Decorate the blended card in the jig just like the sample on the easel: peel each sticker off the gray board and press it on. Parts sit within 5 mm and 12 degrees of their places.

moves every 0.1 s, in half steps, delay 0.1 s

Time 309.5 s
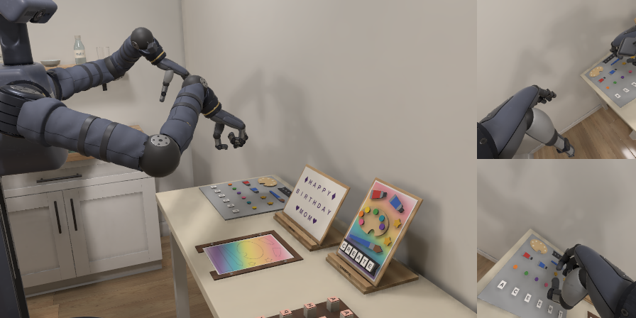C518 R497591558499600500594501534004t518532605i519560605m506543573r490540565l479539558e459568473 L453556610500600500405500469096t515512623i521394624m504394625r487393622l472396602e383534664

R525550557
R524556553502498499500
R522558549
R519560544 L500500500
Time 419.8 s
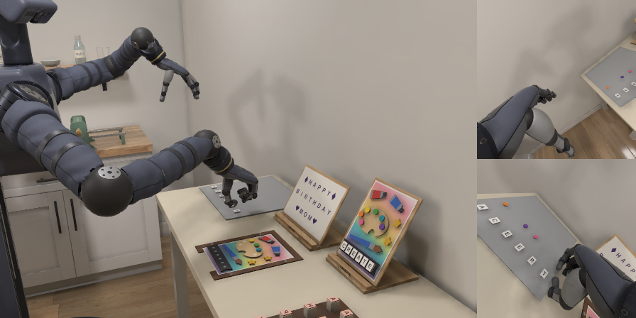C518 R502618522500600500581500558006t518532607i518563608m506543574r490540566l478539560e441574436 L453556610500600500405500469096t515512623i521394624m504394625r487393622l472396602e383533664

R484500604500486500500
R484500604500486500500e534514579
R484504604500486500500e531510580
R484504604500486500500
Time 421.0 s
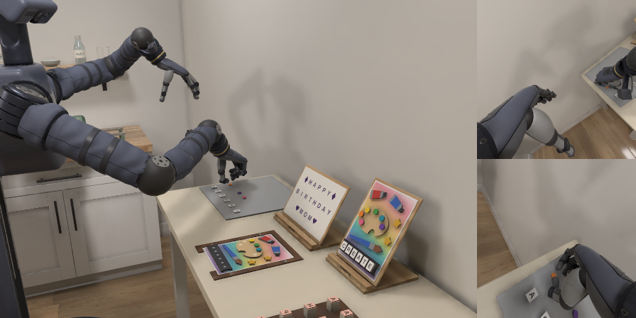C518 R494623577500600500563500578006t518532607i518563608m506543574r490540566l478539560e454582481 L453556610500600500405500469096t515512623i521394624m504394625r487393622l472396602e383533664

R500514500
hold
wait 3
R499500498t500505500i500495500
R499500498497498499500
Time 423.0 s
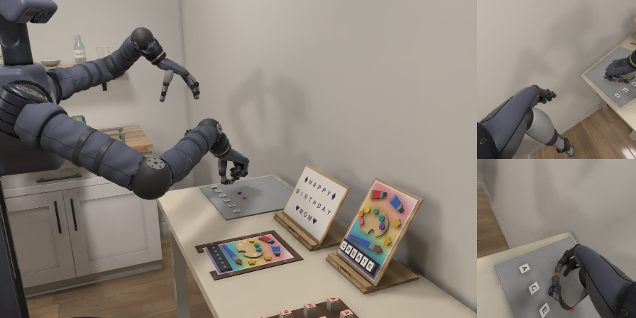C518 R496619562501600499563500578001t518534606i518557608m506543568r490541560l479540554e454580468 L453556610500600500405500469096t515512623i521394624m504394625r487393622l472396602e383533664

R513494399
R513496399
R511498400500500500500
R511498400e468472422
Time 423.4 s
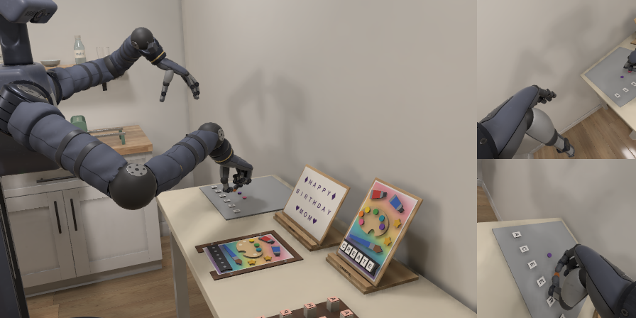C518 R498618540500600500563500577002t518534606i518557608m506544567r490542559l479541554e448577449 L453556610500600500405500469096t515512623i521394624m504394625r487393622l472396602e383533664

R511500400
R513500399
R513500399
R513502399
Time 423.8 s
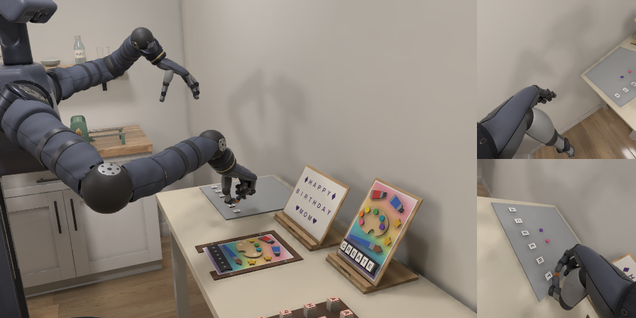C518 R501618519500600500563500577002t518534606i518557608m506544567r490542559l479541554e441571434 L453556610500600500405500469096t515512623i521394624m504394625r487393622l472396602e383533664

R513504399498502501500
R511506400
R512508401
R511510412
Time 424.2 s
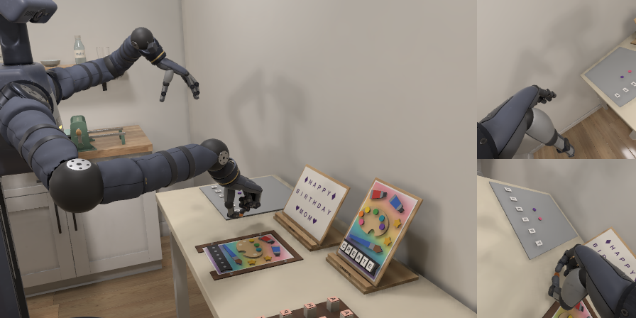C518 R503618497500600499564500577002t518534606i518557608m506544567r490542559l479541554e432565422 L453556610500600500405500469096t515512623i521394624m504394625r487393622l472396602e383533664

R509512425
R506512448
R504514467
R501518485
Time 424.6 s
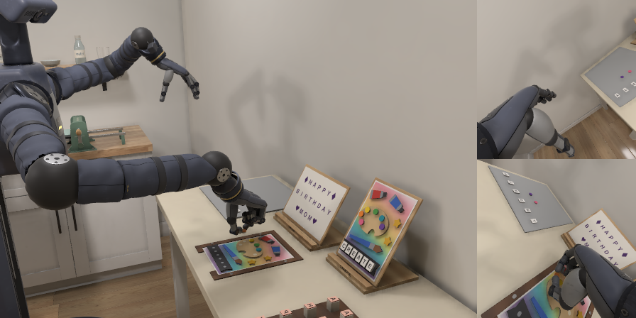C518 R505621481500600499564500577002t518534606i518557608m506544567r490542559l479541554e426561417 L453556610500600500405500469096t515512623i521394624m504394625r487393622l472396602e383533664

R501518496
R500514500
R500508500
hold
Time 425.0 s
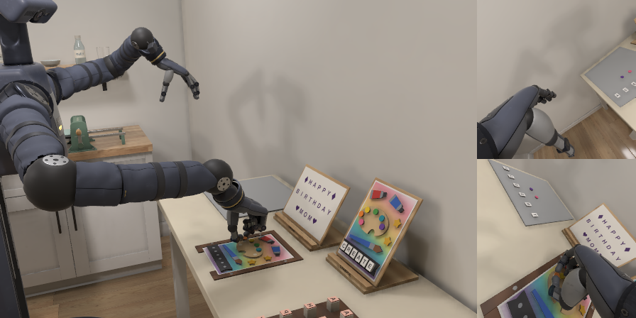C518 R505624479500600499564500577002t518534606i518557608m506544567r490542559l479541554e426562417 L453556610500600500405500469096t515512623i521394624m504394625r487393622l472396602e383533664

hold
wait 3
R500502500t500501500i501498499
Rt499500500i500499500
R500496500t500498500i500502500
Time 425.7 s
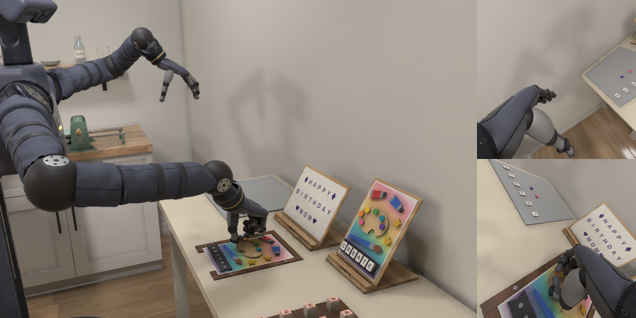C518 R505625479500600499564500577002t518534606i519557608m506544567r490542559l479541554e426562417 L453556610500600500405500469096t515512623i521394624m504394625r487393622l472396602e383533664

R499488498t500497500i499504500
R494488483t500495500i499507500m500500501r500500501l500500501
R488494470t500494500i499508500m500499503r500500502l500499502
R490502476m500499505r500500503l500499504
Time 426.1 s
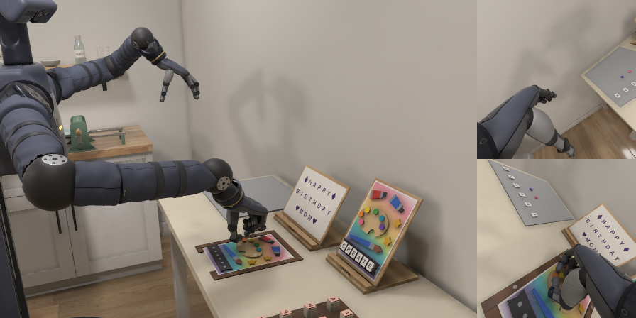C518 R505623478500600499564500577006t518531606i518561608m506544567r490542559l479541554e425561416 L453556610500600500405500469096t515512623i521394624m504394625r487393622l472396602e383533664

R497508490t500498500m500500505r499500503l500499504
Rm500500504l501499503
R501506502i500501500m500500503r500500502l500500502
Rr500500502l500500501
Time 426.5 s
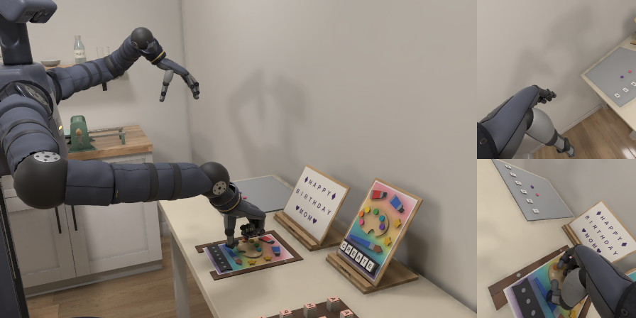C518 R503624474500600499564500577013t517527606i517566608m506544572r490541563l478540558e423560415 L453556610500600500405500469096t515512623i521394624m504394625r487393622l472396602e383533664

Rl500500501
R497504499r500499501
R500508500r500499501
R500506500500500500500
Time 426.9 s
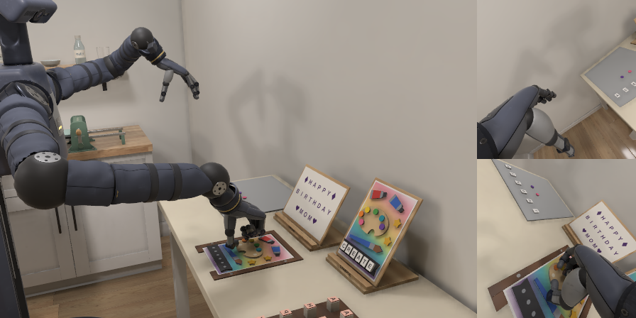C518 R503624475500600499564500577013t518527606i518567607m506543574r490541565l478539559e423560415 L453556610500600500405500469096t515512623i521394624m504394625r487393622l472396602e383533664

hold
R497506499i499501502
hold
R497504499t500504500i500498502
R499496498i500498501
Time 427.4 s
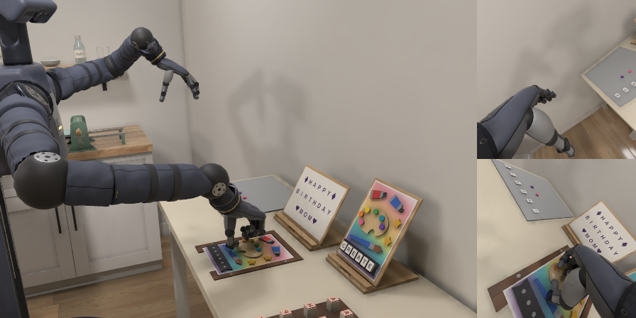C518 R504624475501600500564500577013t518527606i517566607m506543574r490540566l478539559e423560415 L453556610500600500405500469096t515512623i521394624m504394625r487393622l472396602e383533664

R498488501t500503499i500498500
R500482513500506500500t500504498i501496498m500500497r500500497l501500497
R500480532500514500500t500505498i501494497
R497482556500522500500t500500501i500498501m500500501r500500501l500500501
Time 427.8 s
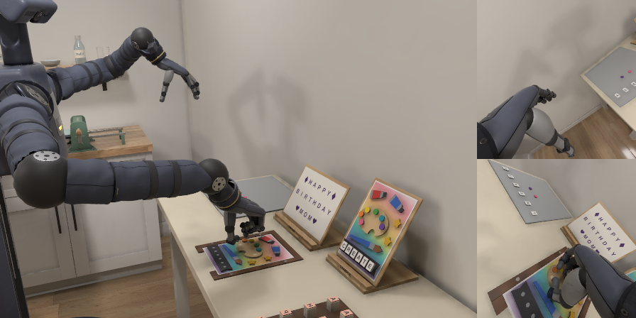C518 R503622476500600500566500575006t518532605i518563607m506543572r490540564l479539558e423560414 L453556610500600500405500469096t515512623i521394624m504394625r487393622l472396602e383533664

R498486577500528500500t500498501i500500501l500500502e528512522
R498490595500532500500t500501500i500498500m500500501r500500501l500500501
R497490606500536500500t500499501i500501501m500500501r500500501l500500501
R496492611502540499500i500501501
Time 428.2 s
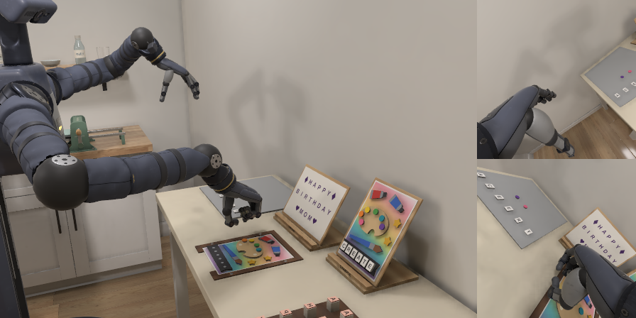C518 R503619493500600499580500559004t518533605i518561607m506543573r490540565l479539559e429563419 L453556610500600500405500469096t515512623i521394624m504394625r487393622l472396602e383533664

R498494610501540497500
R498496610499540498500
R496500609500540500500
R496502609500540500500
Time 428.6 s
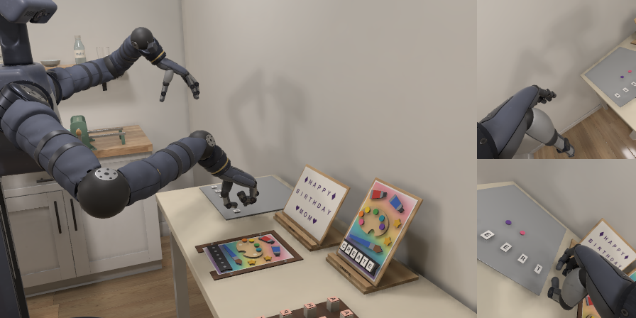C518 R503618517500600500594500534006t518531607i518562608m506543574r490540566l478539560e440574434 L453556610500600500405500469096t515512623i521394624m504394625r487393622l472396602e383533664

R496504611500538500500
R496506611500538500500e537528627
R495508607499538498500e529520627
R496510596499534498500e518516618
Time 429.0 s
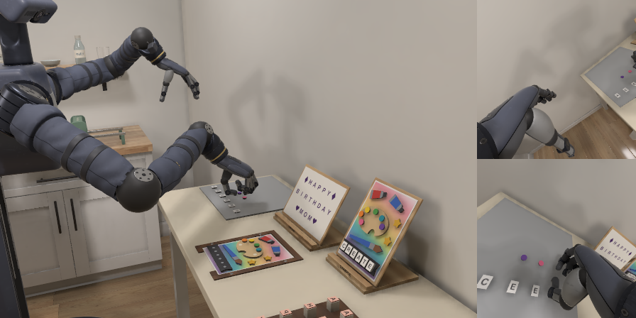C518 R502619540500600500600500506006t518531607i518562608m506543574r490540566l478539560e450582460 L453556610500600500405500469096t515512623i521394624m504394625r487393622l472396602e383533664

R497512581500528500500e508512601
R497514556500522500500e501506573
R499518534500514500500
R499520515
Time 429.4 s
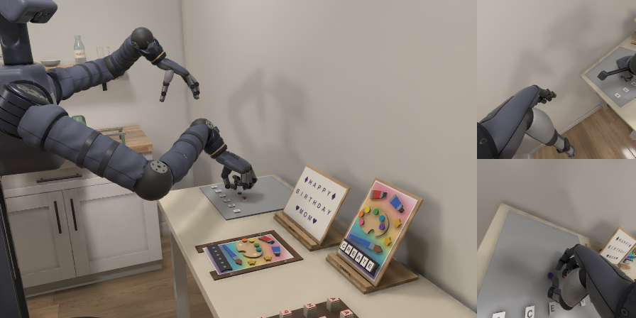C518 R502622556500600500599500486006t518531607i518562608m506543574r490540566l478539560e452585481 L453556610500600500405500469096t515512623i521394624m504394625r487393622l472396602e383533664

R499522503502502499500
R499514498
hold
hold
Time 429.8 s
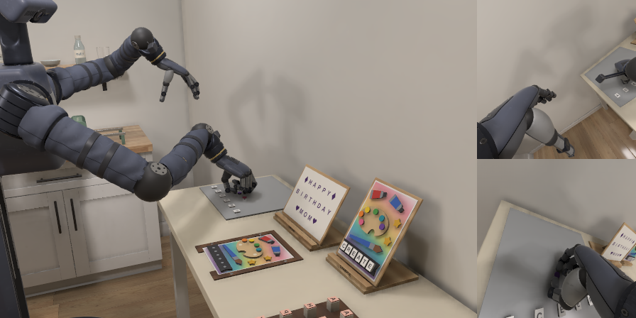C518 R502626557500600500599500484006t518531607i518562608m506543574r490540566l478539560e451587484 L453556610500600500405500469096t515512623i521394624m504394625r487393622l472396602e383533664

R500500500
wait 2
R502498499498500501500t500505500i500495500
hold
Ri500495500
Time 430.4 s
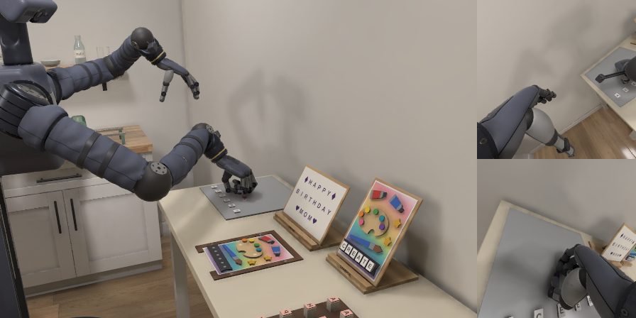C518 R502625557500600500599500484003t518533607i518560608m506543574r490540566l478539560e451586484 L453556610500600500405500469096t515512623i521394624m504394625r487393622l472396602e383533664

Rt500498500i501494500
Rt500498499i500499499
Rt501501498i501497498m500500499r500500499l501500499
R500492500t501504497i501496496m500500497r500500497l501500497
R499482498i501496498
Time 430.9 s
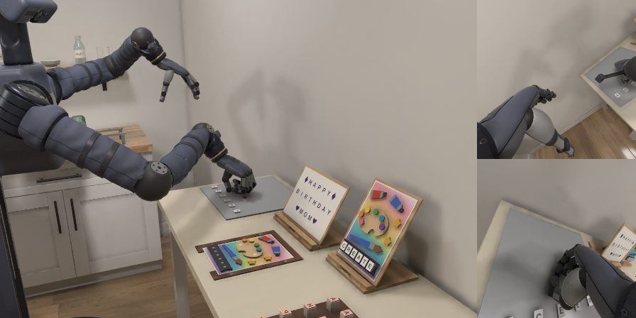C518 R502625557500600500599500484001t518533606i519557608m506543574r490540566l479539559e452586484 L453556610500600500405500469096t515512623i521394624m504394625r487393622l472396602e383533664

R502478487t500505498i501495498m500500497r500500497
R503480470m500500497r500500497l501500497
R505482446t499503499i500496498m500500497
R507484424t500502499i500497498m500500497r500500497
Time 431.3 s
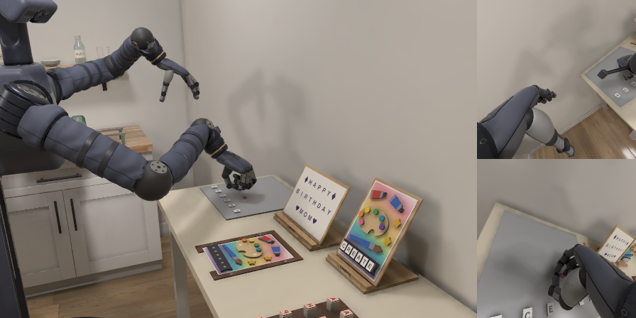C518 R503621553500600500599500484001t518534606i519557608m506543570r490540562l479539556e452585481 L453556610500600500405500469096t515512623i521394624m504394625r487393622l472396602e383533664

R511488406m500500497r500501498l500501499e495490413
R512490395m500501498e490486404
R513492391r500502499e483484403
R510494389500502500500
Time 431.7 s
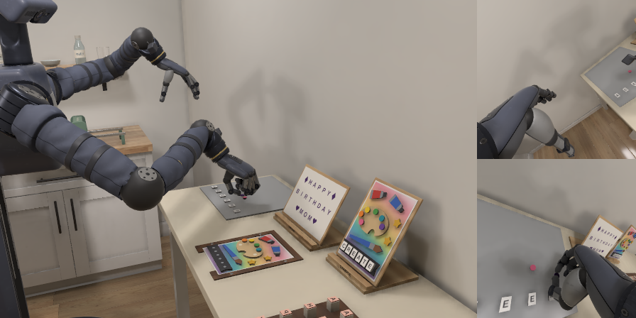C518 R505618532500600500599500484001t518534607i519557608m507544566r490541560l479540554e451583464 L453556610500600500405500469096t515512623i521394624m504394625r487393622l472396602e383533664

R511496391
R511498391
R513498391
R512500389
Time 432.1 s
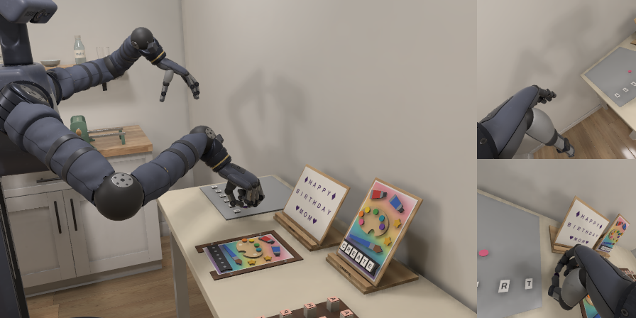C518 R507618509501600500599499483001t518534607i519557608m507544566r490542559l479540554e444580444 L453556610500600500405500469096t515512623i521394624m504394625r487393622l472396602e383533664

R512502389e458460423
R513504391498502501500e457456428
R513504391500502500500
R511508393
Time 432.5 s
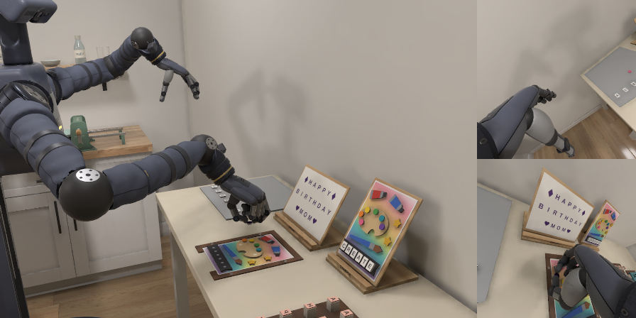C518 R509618485500600499599499483001t518534607i519557608m507544566r490542559l479540554e435572428 L453556610500600500405500469096t515512623i521394624m504394625r487393622l472396602e383533664

R511508404
R507510420t499503498
R505514444
R503516465
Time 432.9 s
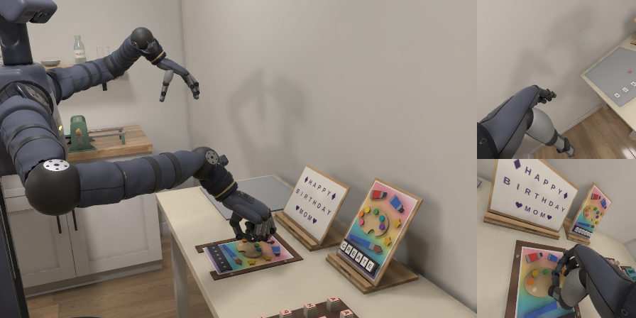C518 R511620466500600500598499483001t518534606i519557608m507544566r490542559l479540554e426564417 L453556610500600500405500469096t515512623i521394624m504394625r487393622l472396602e383533664

R503518484
R500518494
R498514501
R500508500
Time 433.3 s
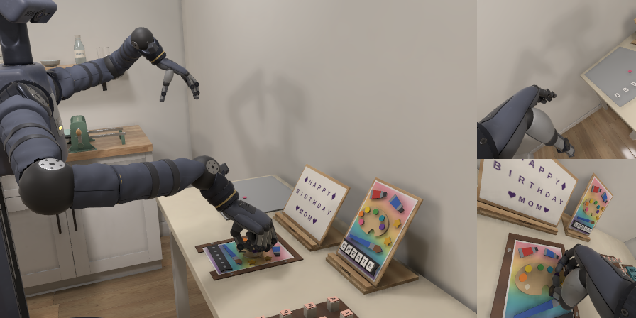C518 R511624462500600500598500483001t517534606i518557608m507544566r490542559l479540554e424563416 L453556610500600500405500469096t515512623i521394624m504394625r487393622l472396602e383533664

R500504500
hold
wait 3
Rt500501499i500498499
Rt501500500i500499500
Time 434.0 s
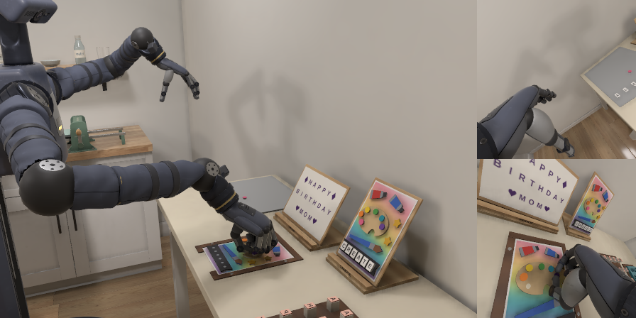C518 R511625462501600500598499483001t517534606i518557608m507544566r490542559l479540554e424564416 L453556610500600500405500469096t515512623i521394624m504394625r487393622l472396602e383533664

R500494500t500498500i500502500
R496488501t500496501i500503500
R482490497t499495501i499506500
R468496493t500494500i499509500m500499504r500500502l500500502
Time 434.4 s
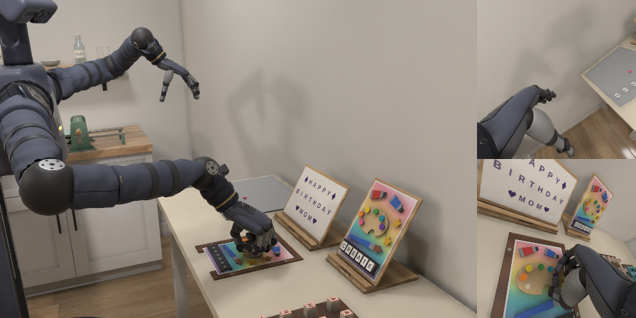C518 R511624462500600500598499483004t518532607i518558608m507544566r490542559l479540554e424563416 L453556610500600500405500469096t515512623i521394624m504394625r487393622l472396602e383533664

R475502494t500496499m500500505l500499504
R491506497m500500506l500499504
Rm500500504r499500502
R501506502l500500502
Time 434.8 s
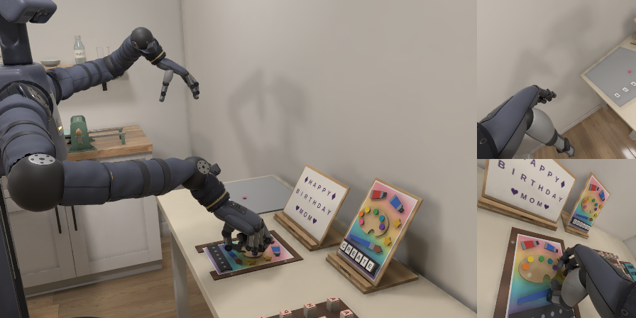C518 R506624461501600500598499483014t517527606i517567608m507544571r490542561l479539557e421561414 L453556610500600500405500469096t515512623i521394624m504394625r487393622l472396602e383533664

Rm500500502r500500502
R498502501r500500502
R500504500r500500502
R500506500
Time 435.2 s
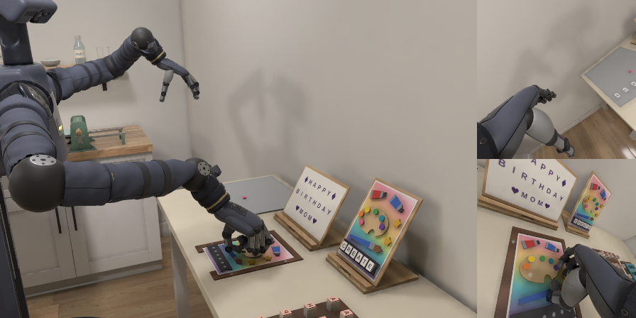C518 R506624462501600500598499483014t518526606i518567608m507544574r490542563l478539559e421561414 L453556610500600500405500469096t515512623i521394624m504394625r487393622l472396602e383533664

Rr500499501
Rr500499501
hold
Ri499501501r500499501
Rt500504500i500497501
R498496501t500505500i500496501
R499486503
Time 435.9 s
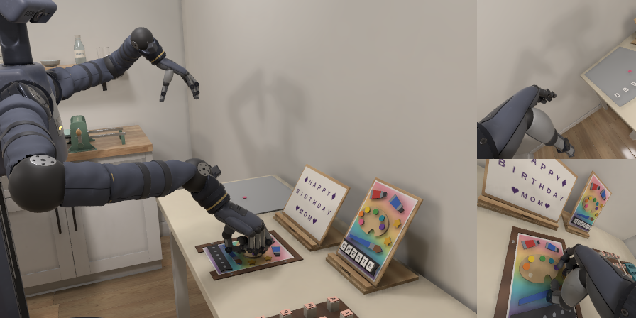C518 R507625462501600500598499483013t518527606i517567607m507544574r490540566l478539559e421561414 L453556610500600500405500469096t515512623i521394624m504394625r487393622l472396602e383533664

R501480515t500501499i500499499m500500499
R500478532t500503499i500497498m500500497r500501498l501500498
R500482557t500500501i500499500m499500500r500501500l501500500
R500486578t500499500i500499500m500500501r500500501
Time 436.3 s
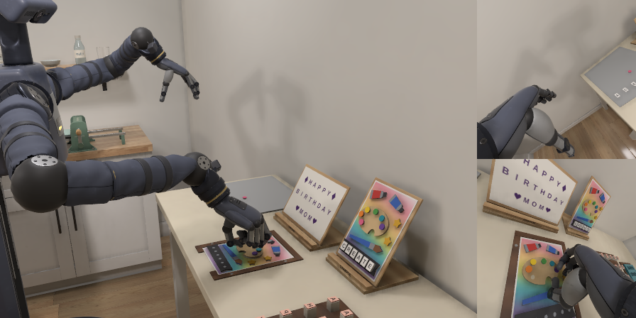C518 R506621465500600500598500483007t518531605i518563607m507544573r490540566l479539559e423562415 L453556610500600500405500469096t515512623i521394624m504394625r487393622l472396602e383533664

R498490597t500501499i500496499m500500499r500500499l500500499e548542550
R497490608t500500501i500500501m500500501r500500501l500500501
R497494614t500500501i500501501
R496498615501498502500r500500501
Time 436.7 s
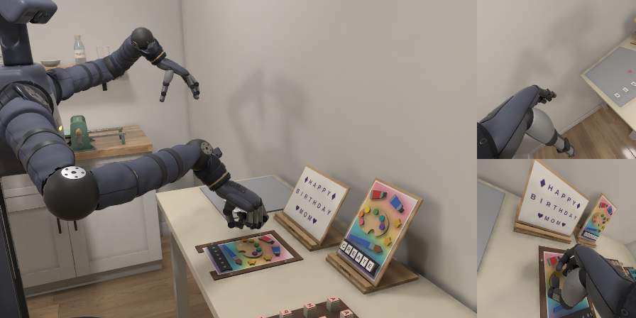C518 R506619484501600500598499483004t517532605i518560607m506544573r490540565l479539559e432570424 L453556610500600500405500469096t515512623i521394624m504394625r487393622l472396602e383534664

R497498614
R499498614
R497502614e543526593
R497504613e539518594
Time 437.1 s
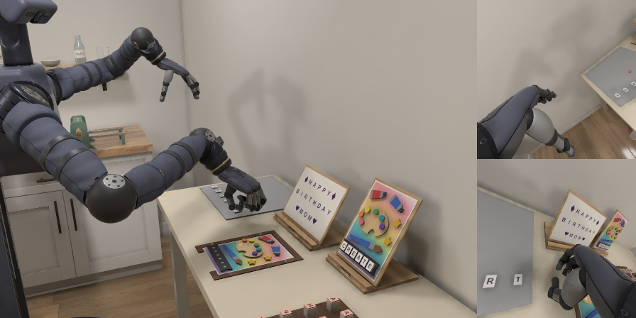C518 R506618509500600500599500483006t517531607i518563608m506543574r490540566l479539560e443580442 L453556610500600500405500469096t515512623i521394624m504394625r487393622l472396602e383533664

R497506613e534516598
R496508611500498500500
R497510600
R498512583
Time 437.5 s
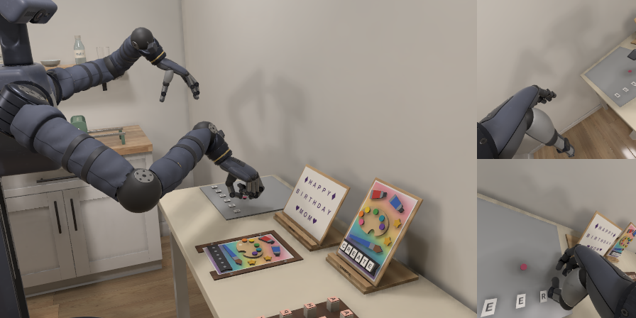C518 R506620533499600500599501484006t517531607i518563608m506543574r490540566l479539560e450584463 L453556610500600500405500469096t515512623i521394624m504394625r487393622l472396602e383534664

R498516558
R499516536
R501518516
R501520504
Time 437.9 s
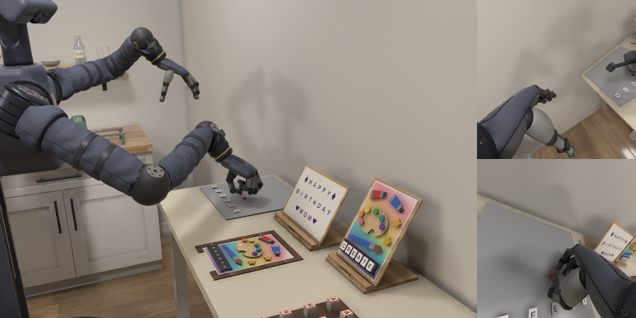C518 R506623547499600500599500484006t517531607i518563608m506543574r490540566l479539560e452585476 L453556610500600500405500469096t515512623i521394624m504394625r487393622l472396602e383533664

R499514498
R497506499
hold
R500500500
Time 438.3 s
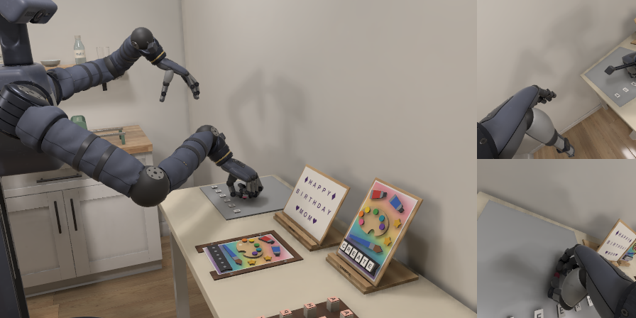C518 R506625547500600500599500484006t517531607i518563608m506543574r490540566l479539560e451587476 L453556610500600500405500469096t515512623i521394624m504394625r487393622l472396602e383533664

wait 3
Rt500505500i500495500
hold
R501500497i500495500
Rt500498500i501495500
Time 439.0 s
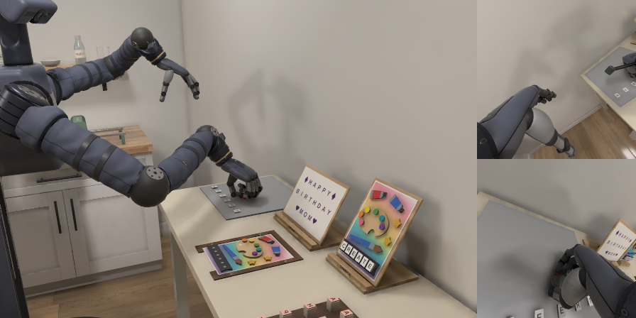C518 R506625547500600500599500484002t517534607i518559608m506543574r490540566l479539560e451587476 L453556610500600500405500469096t515512623i521394624m504394625r487393622l472396602e383534664

Ri500499499
R500500500t500500498i500497498m500500499r500500499l500500499
R498492501t501504498i501496497m500500497r500500497l500500497
R497482499t501506497i501494497
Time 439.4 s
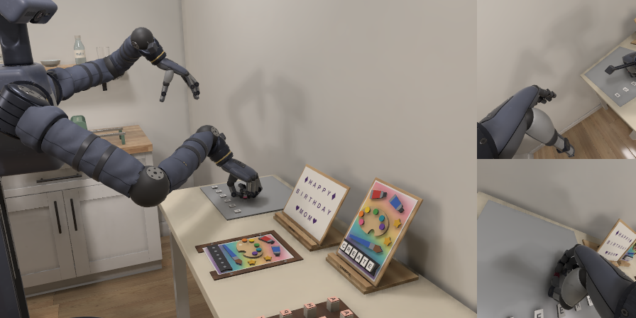C518 R506625547500600500599500484002t517533606i518557608m506543574r490540566l479539560e451587476 L453556610500600500405500469096t515512623i521394624m504394625r487393622l472396602e383534664

R500476487i501495498m500500497r500500497l501500497
R501476470t500503499i500497499m500500497r500500497l501501498e503486470
R499478446m500500497l501501498e499486446
R496482423m500500497r500500497l500500498
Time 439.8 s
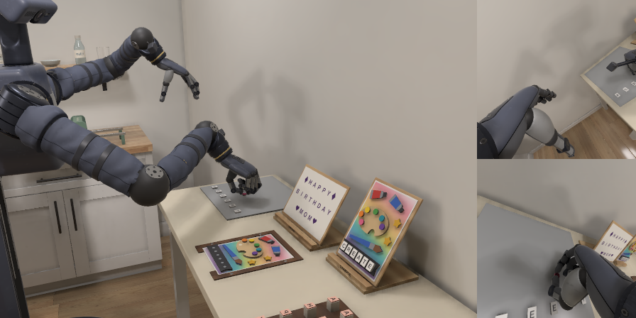C518 R506621544500600500599500484001t518534606i519557608m506544570r490540562l479540556e452585473 L453556610500600500405500469096t515512623i521394624m504394625r487393622l472396602e383533664

R495488403m500500497r500501498l500500498
R496490392
R497492387500502500500
R497496387e463474400
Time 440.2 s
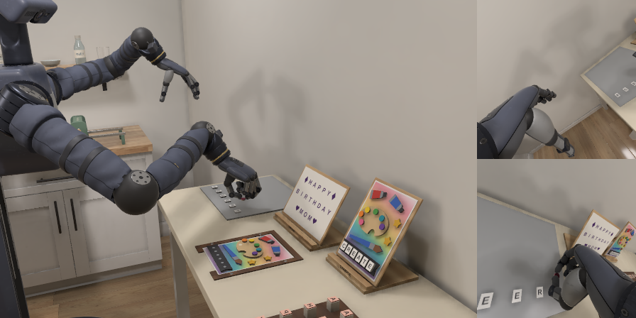C518 R505618525500600500599500484001t518534607i519556608m506544567r490541560l479540554e448583455 L453556610500600500405500469096t515512623i521394624m504394625r487393622l472396602e383533664

R497498387e459466402
R497500387e452464406
R497504387e448462412
R496506390500502500500e446456419
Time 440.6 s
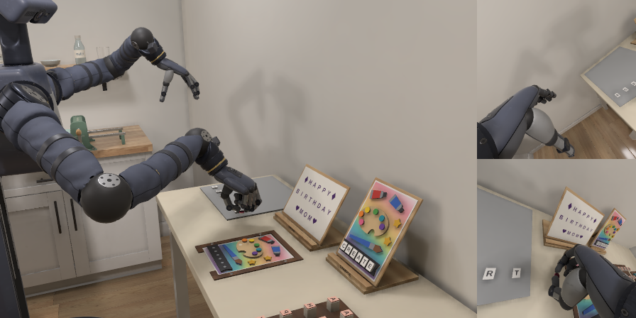C518 R504618501500600500599500483001t518534607i519556608m506544566r490541560l479540554e439577435 L453556610500600500405500469096t515512623i521394624m504394625r487393622l472396602e383533664

R495510401
R496512417
R500516441
R501518464
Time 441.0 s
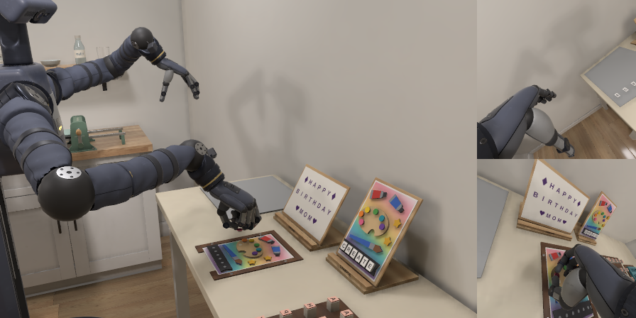C518 R503620480500600500598500483001t518534607i519556608m506544566r490541560l479540554e428568420 L453556610500600500405500469096t515512623i521394624m504394625r487393622l472396602e383533664

R499518485
R499518496
R500514500
R500508500
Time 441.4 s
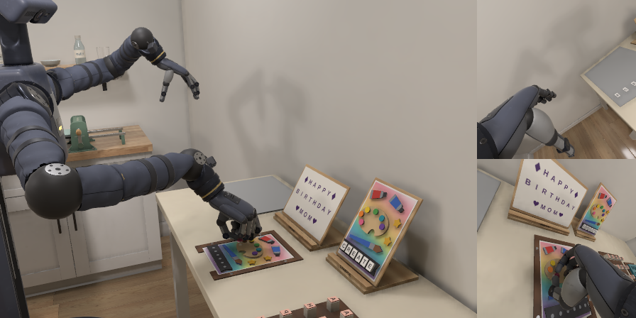C518 R503623475500600500598500483001t518534607i519556608m506544566r490541560l479540554e425566418 L453556610500600500405500469096t515512623i521394624m504394625r487393622l472396602e383533664

R500504500
hold
hold
hold
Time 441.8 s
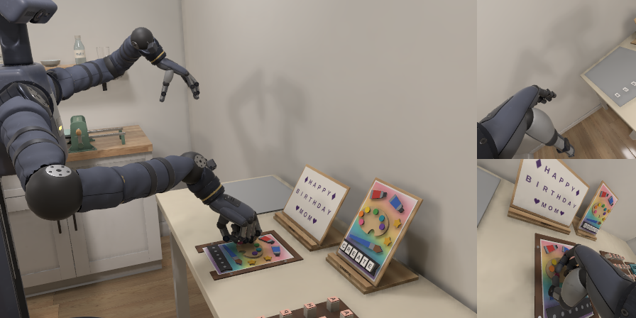C518 R503625475500600500598500483001t518534607i519556608m506544566r490541560l479540554e425567418 L453556610500600500405500469096t515512623i521394624m504394625r487393622l472396602e383533664

hold
Rt499501499i500499499
Rt499500500i500499500
R500494500t500498500i500502500
R496490501t501496501i500503500
R482490497t500495500i499507500m500500501r500500501l500500501
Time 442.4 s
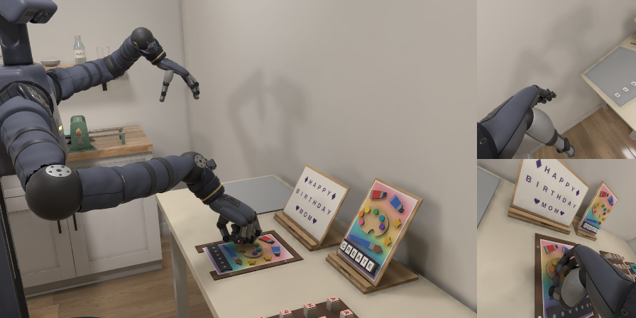C518 R503624475500600500598500483002t517533607i518557608m506544566r490541560l479540554e425567418 L453556610500600500405500469096t515512623i521394624m504394625r487393622l472396602e383533664

R468494493t500494501i499509500m500500504r500500502l500499502
R475502494t500496500m500500506l500499504
R491506497m500500506r500500502l500499504
R498508501t500500499r500500502
